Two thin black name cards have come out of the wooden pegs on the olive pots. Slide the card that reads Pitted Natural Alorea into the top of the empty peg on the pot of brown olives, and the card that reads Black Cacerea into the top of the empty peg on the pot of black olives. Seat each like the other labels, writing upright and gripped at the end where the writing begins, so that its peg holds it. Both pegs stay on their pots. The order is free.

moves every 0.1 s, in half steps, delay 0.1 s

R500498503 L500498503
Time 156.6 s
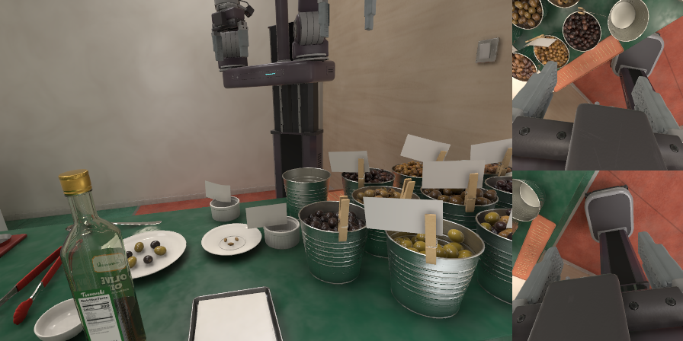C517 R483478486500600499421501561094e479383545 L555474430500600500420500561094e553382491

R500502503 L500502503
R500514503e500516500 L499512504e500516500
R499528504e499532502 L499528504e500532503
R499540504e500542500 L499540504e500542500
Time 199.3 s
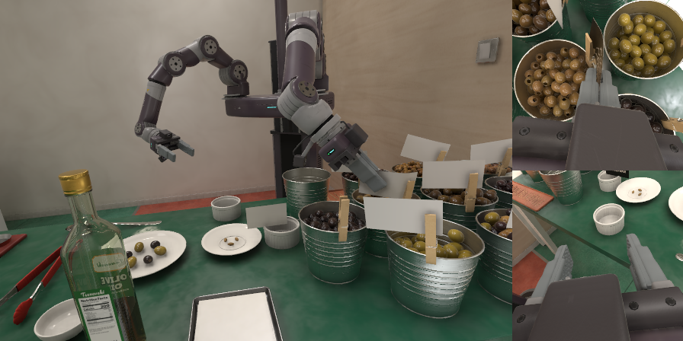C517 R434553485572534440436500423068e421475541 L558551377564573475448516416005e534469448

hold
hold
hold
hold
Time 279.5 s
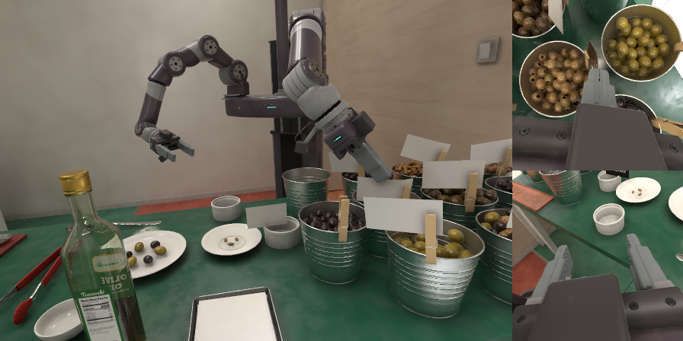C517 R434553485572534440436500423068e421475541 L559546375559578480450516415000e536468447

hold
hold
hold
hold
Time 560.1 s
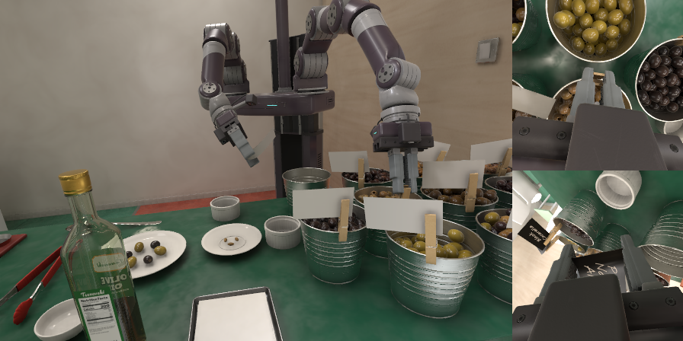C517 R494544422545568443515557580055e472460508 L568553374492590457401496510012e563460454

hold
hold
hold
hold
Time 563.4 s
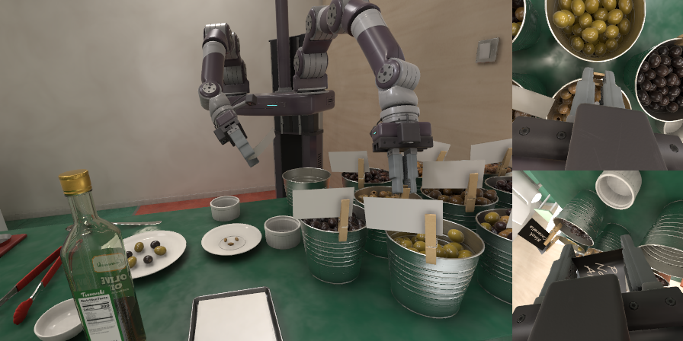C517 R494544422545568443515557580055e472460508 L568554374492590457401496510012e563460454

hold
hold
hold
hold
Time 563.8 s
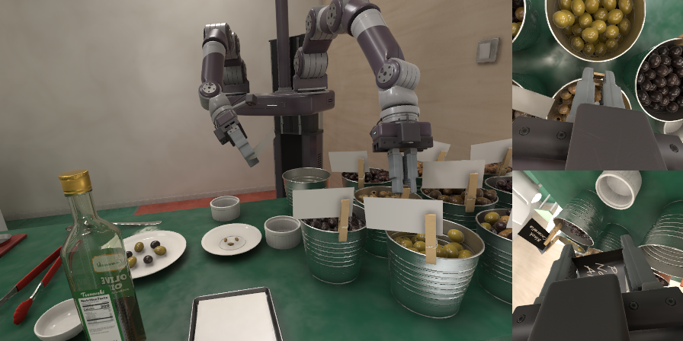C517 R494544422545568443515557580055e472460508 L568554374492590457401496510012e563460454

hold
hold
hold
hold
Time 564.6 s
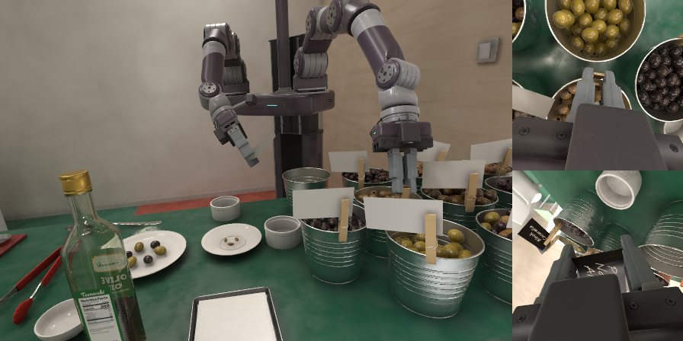C517 R494544422545568443515557580055e472460508 L568554374492590457401496510012e563460454

hold
hold
hold
hold
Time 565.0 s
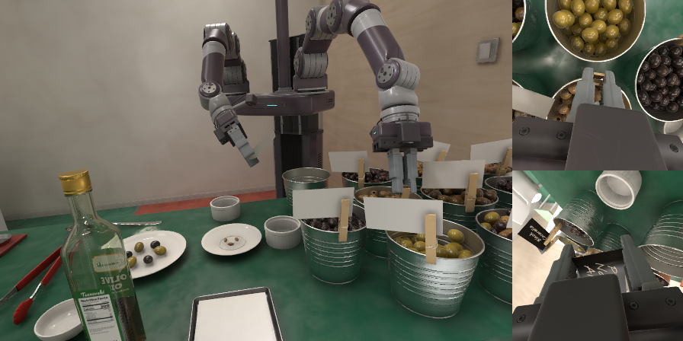C517 R494544422545568443515557580055e472460508 L568554374492590457401496510012e563460454

hold
L500496503
L499492502
L499490502501500498500
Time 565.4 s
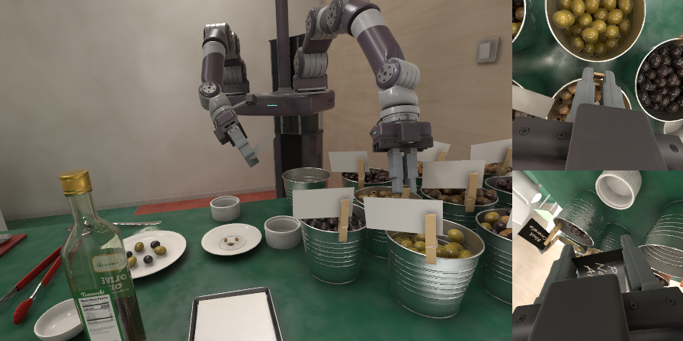C517 R494544422545568443515557580055e472460508 L568553374492590457401496510012e563460454

L497488500503500497500
L497488500504500498500
L498486499
L498484499
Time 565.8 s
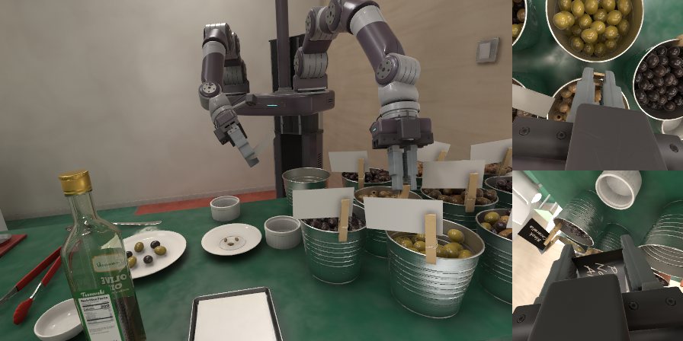C517 R494544422545568443515557580055e472460508 L568552374494591460401497510012e562459454

L498484499
L499486502
L500492503
L500494503
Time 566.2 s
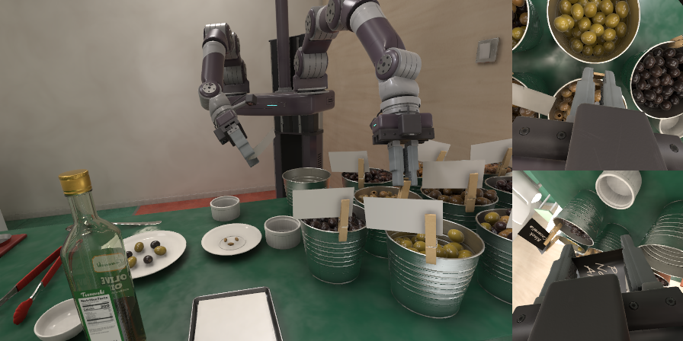C517 R494544422545568443515557580055e472460508 L568549373493591459401497510012e562458454

hold
hold
L499498504501498498492
hold
hold
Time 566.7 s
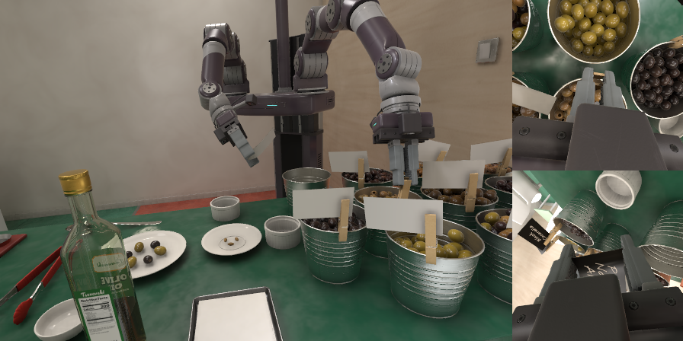C517 R494544422545568443515557580055e472460508 L568549373494591460400498509012e562457454

L499500504
L499500504
L499500504
L499500504
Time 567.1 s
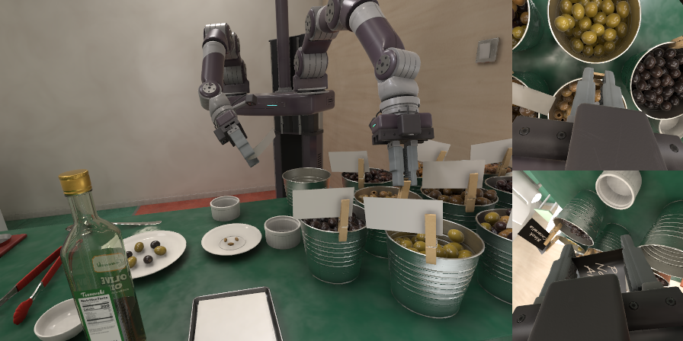C517 R494544422545568443515557580055e472460508 L568550373494591460400498509012e562458454

hold
hold
L502498504
hold
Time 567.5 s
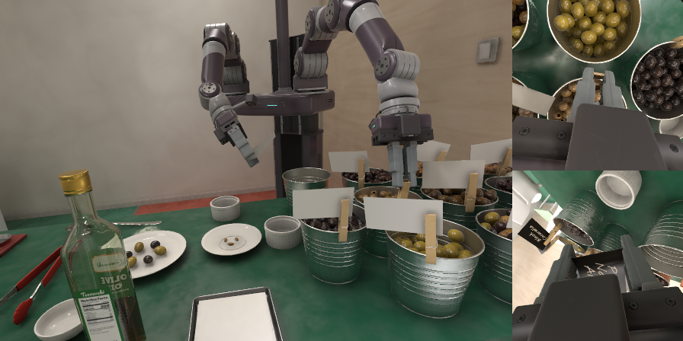C517 R494544422545568443515557580055e472460508 L568550373494591460400498509012e562458454

hold
hold
hold
L499500504
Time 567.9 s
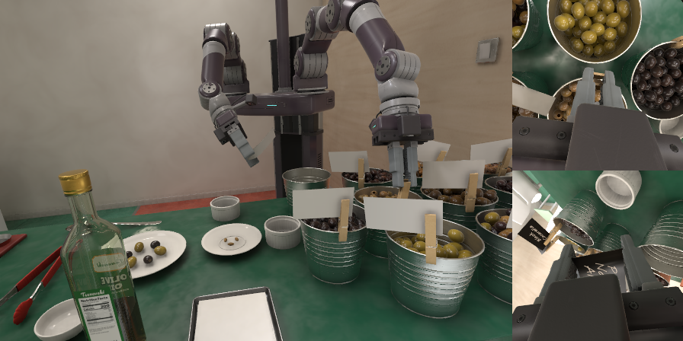C517 R494544422545568443515557580055e472460508 L568550373494591460400498509012e562458454

L499504504502502501500
hold
L499506504
hold
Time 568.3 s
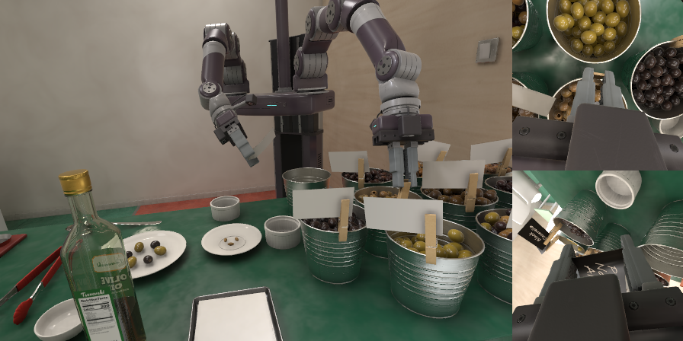C517 R494544422545568443515557580055e472460508 L568550373493591460401497510012e562458454

L499506504500500500500
hold
hold
hold
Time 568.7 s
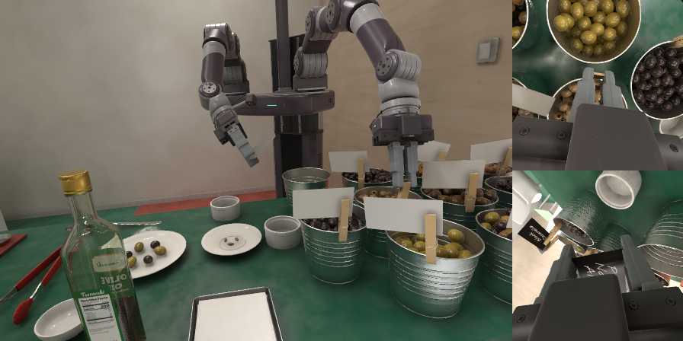C517 R494544422545568443515557580055e472460508 L568550374493591460401497510012e562458454

hold
hold
L499506504500500500514
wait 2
L500496500500500500500
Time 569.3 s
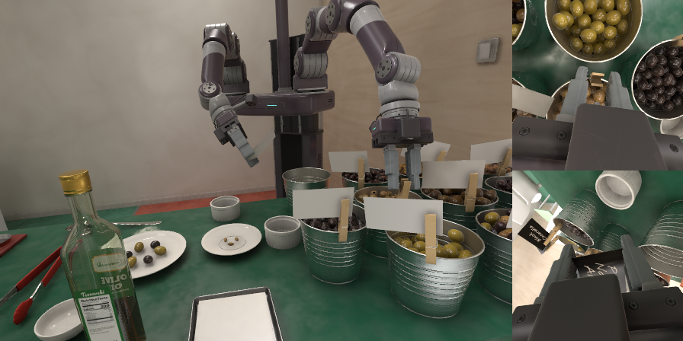C517 R494544422545568443515557581055e472460508 L568552374493591460401497510026e562459454

hold
hold
hold
hold
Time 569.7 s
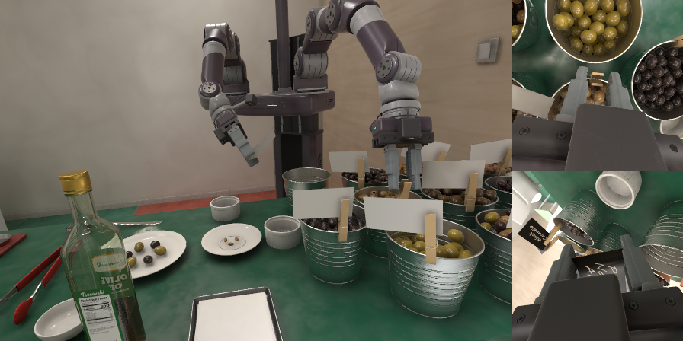C517 R494544422545568443515557580055e472460508 L568551374493591460401497510026e562459453

L500498503500500500493
hold
L499496504500500500493
hold
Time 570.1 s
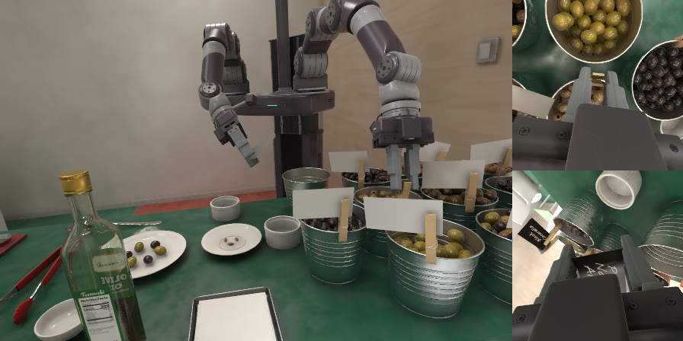C517 R494544422545568443515557580055e472460508 L568551374493592460401497510012e562459453

L500496503500500500495
L500498503
hold
hold
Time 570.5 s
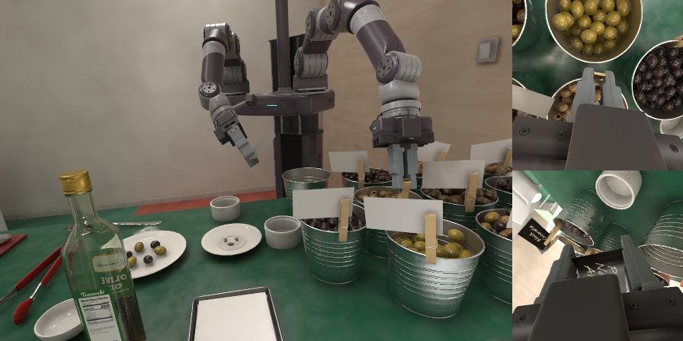C517 R494544422545568443515557580055e472460508 L568551374493592460401497510012e562459453

L500502503
L500504503
L499506504
L499508504
hold
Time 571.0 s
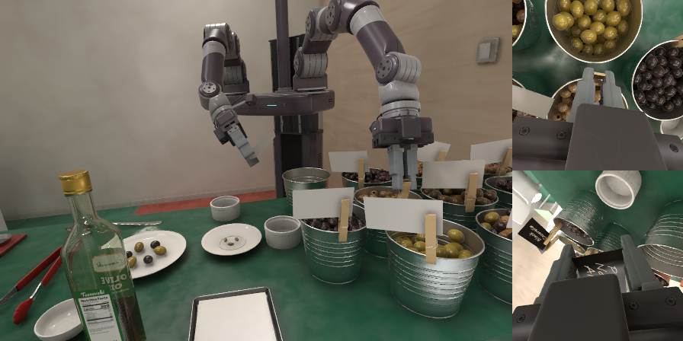C517 R494544422545568443515557580055e472460508 L568552374493591460401497510012e562459453

hold
hold
hold
hold
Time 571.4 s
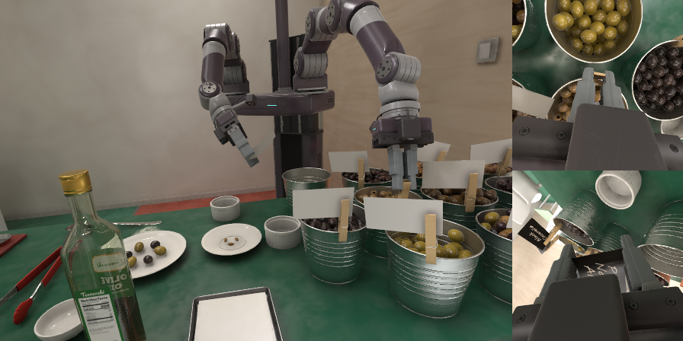C517 R494544422545568443515557580055e472460508 L568552374493591460401497510012e562459453

hold
L500508503500500500514
hold
hold
hold
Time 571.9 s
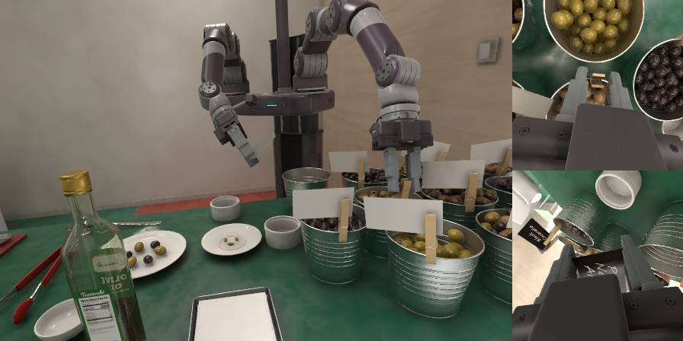C517 R494544422545568443515557581055e472460508 L568553374493592460401497510026e562460453

hold
L499494504
hold
hold
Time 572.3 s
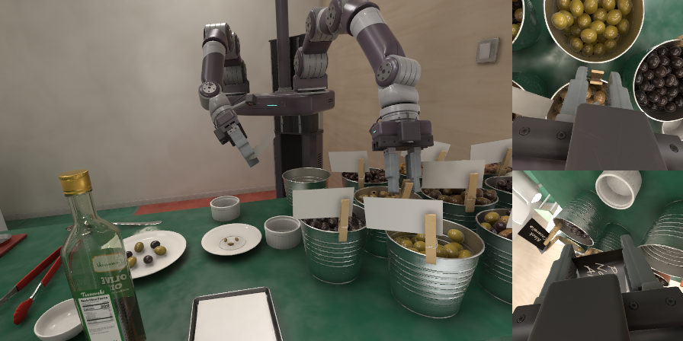C517 R494544422545568443515557580055e472460508 L568553374493591460401497510026e562460453

hold
L500494500503500500500
L500490500506500500500
L502490501506500500500
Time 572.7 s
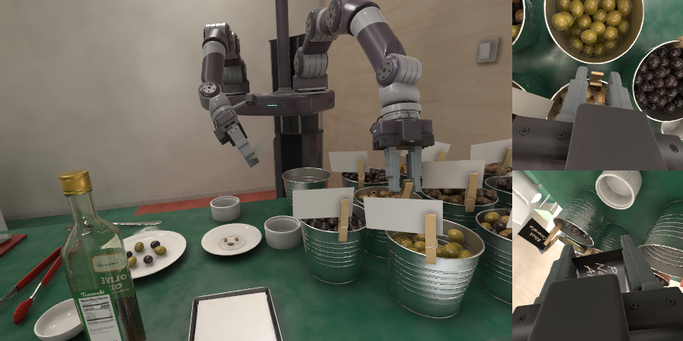C517 R494544422545568443515557580055e472460508 L568552373493592461401497510026e562460453

L502490501504500501500
L502492501503500500500
hold
hold
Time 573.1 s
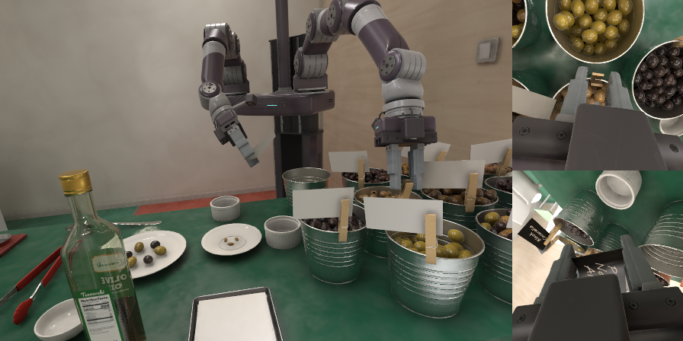C517 R494544422545568443515557580055e472460508 L568551373493593464401497510026e563460452

L500498503500500500474
hold
hold
hold
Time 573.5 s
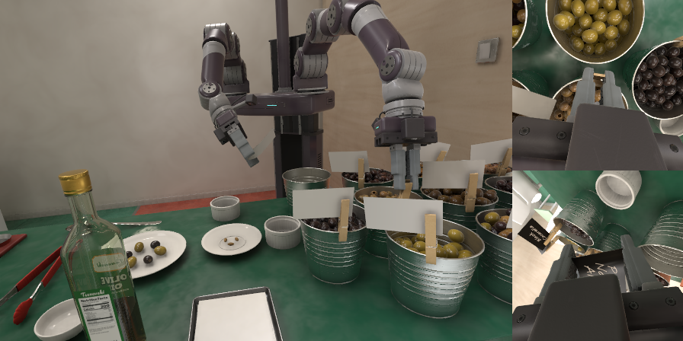C517 R494544422545568443515557580055e472460508 L568551373493593465401497510012e562461452

hold
hold
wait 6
L499498504494500500500
L498498506492500501500
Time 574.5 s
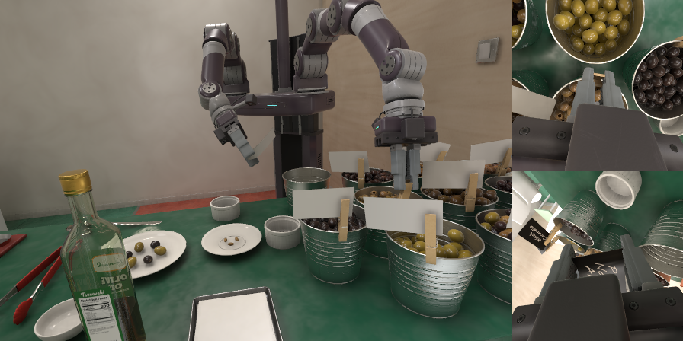C517 R494544422545568443515557580055e472460508 L568551373493593465401497510012e563461452

L498500506
L499504504
L500506503
L500508503
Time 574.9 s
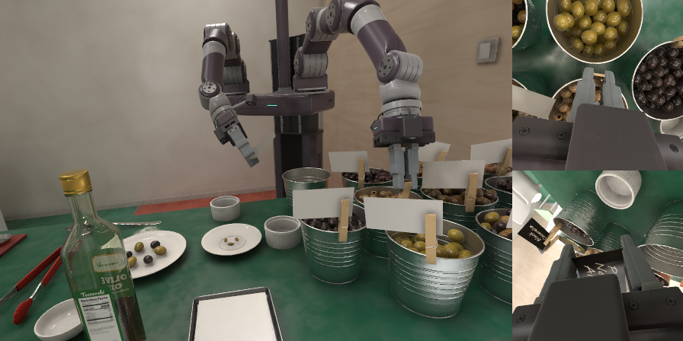C517 R494544422545568443515557580055e472460508 L568551373493592461401497510012e562459453

hold
hold
hold
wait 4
L500508503500500500514
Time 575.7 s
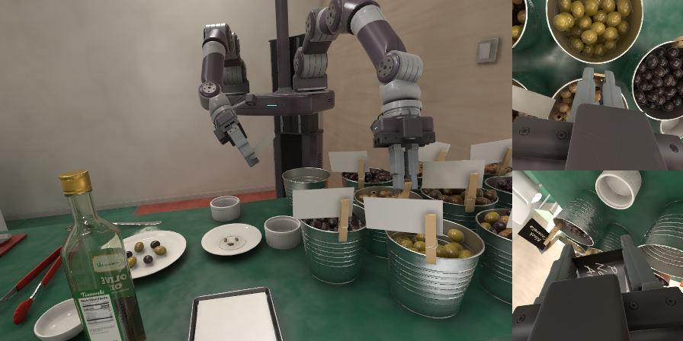C517 R494544422545568443515557580055e472460508 L568551373493592461401497510012e563460453

hold
hold
hold
hold
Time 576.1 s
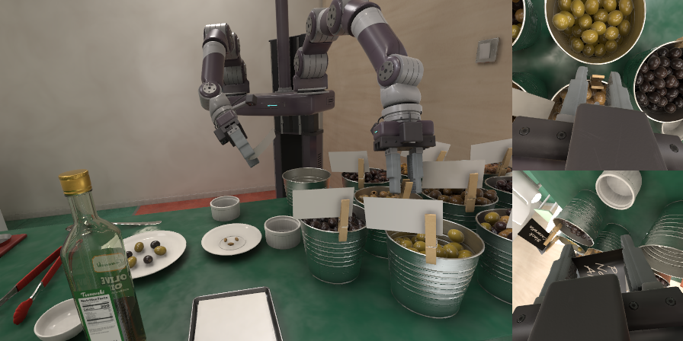C517 R494544422545568443515557581055e472460508 L568553373493592461401497510026e563461453

hold
hold
hold
L499496502
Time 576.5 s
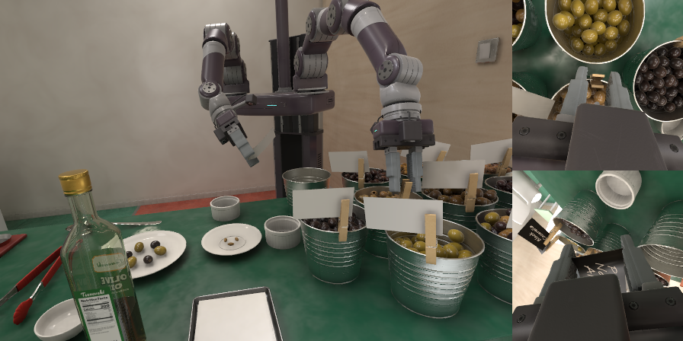C517 R494544422545568443515557580055e472460508 L568552373493592461401497510026e563460453

L499492502
L500488503
L500490503
L500492503
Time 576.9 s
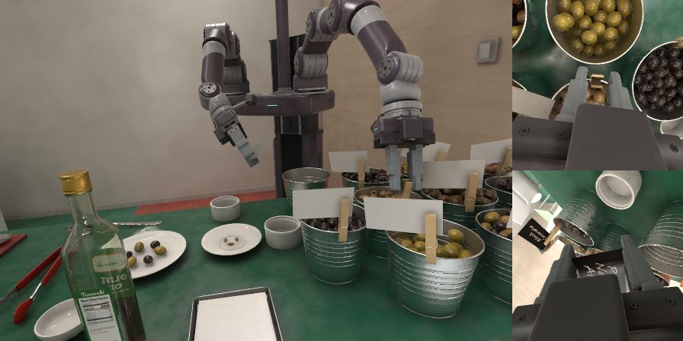C517 R494544422545568443515557580055e472460508 L568551373493592461401497510026e563460453

hold
hold
L500498503500500500474
hold
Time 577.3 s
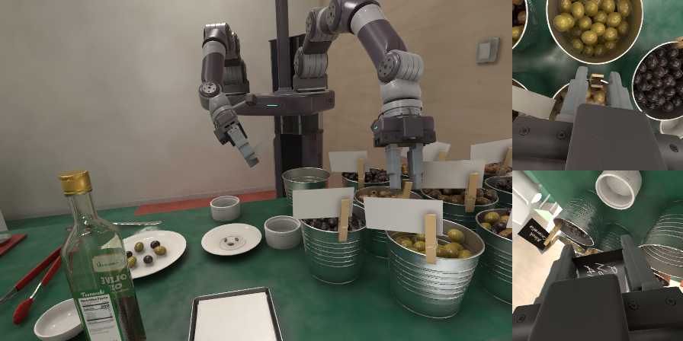C517 R494544422545568443515557580055e472460508 L568551373493592461401497510026e563459453

hold
hold
hold
hold
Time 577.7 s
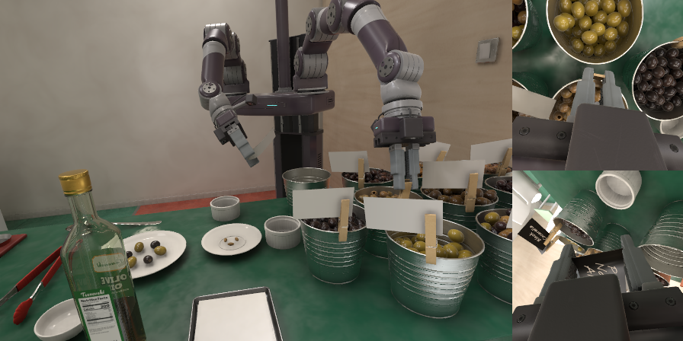C517 R494544422545568443515557580055e472460508 L568551373493592461401497510012e563459453

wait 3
L499500504
L499502504
L499504504
L499506504
hold
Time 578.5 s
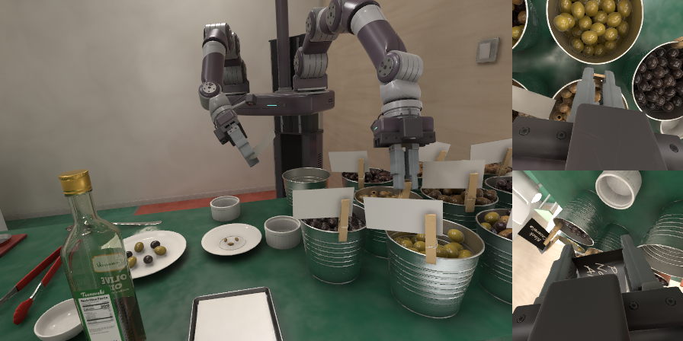C517 R494544422545568443515557580055e472460508 L568551373493592461401497510012e563459453

hold
hold
hold
hold
hold
